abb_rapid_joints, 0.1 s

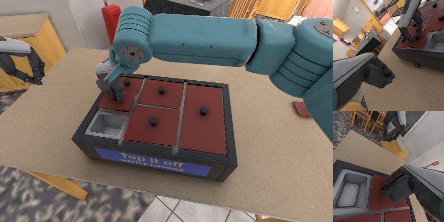R joints 105 2 -89 86 71 -60 41, 507 146 139, -1 2 -100, 65 76 1, 10, tips 15 32 124, 21 59 126, 4 56 125. L joints 114 77 -90 105 100 -64 -7, 516 351 186, 0 0 -100, -82 57 0, 0, tips 10 -45 122, 22 -48 125, 4 -53 126. Torso joints 222. Base. Head 0 50. Camera 181 0 459, 64 0 -77, 0 -100 0
T_ROB_R: MoveAbsJ [105.2,1.8,-89.3,85.8,70.8,-60.2,40.6], vmax, fine, tool0;
T_ROB_R: g_MoveTo 10.3;
T_ROB_R: Set_thumb [14.9,32.4,123.8];
T_ROB_R: Set_index [20.9,59.1,125.6];
T_ROB_R: Set_middle [4.0,56.2,124.9];
T_ROB_L: MoveAbsJ [113.5,77.2,-89.6,105.2,99.9,-64.0,-6.9], vmax, fine, tool0;
T_ROB_L: g_MoveTo 0.0;
T_ROB_L: Set_thumb [10.2,-44.6,121.6];
T_ROB_L: Set_index [21.6,-47.6,124.7];
T_ROB_L: Set_middle [3.7,-53.4,126.3];
Set_torso [221.7];
Set_base [0.0,0.0,0.0];
Set_head [0.1,50.1];

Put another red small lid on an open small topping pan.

T_ROB_R: MoveAbsJ [104.3,2.2,-89.0,85.5,71.2,-59.4,40.1], vmax, fine, tool0;
T_ROB_R: g_MoveTo 0.0;
T_ROB_R: Set_thumb [16.7,47.3,119.0];
T_ROB_R: Set_index [20.0,47.1,120.5];
T_ROB_R: Set_middle [4.0,53.2,123.9];
T_ROB_L: Set_thumb [11.0,-44.5,121.8];
T_ROB_L: Set_index [21.4,-46.9,124.9];
T_ROB_L: Set_middle [4.1,-50.9,125.6];
Set_head [0.2,50.0];
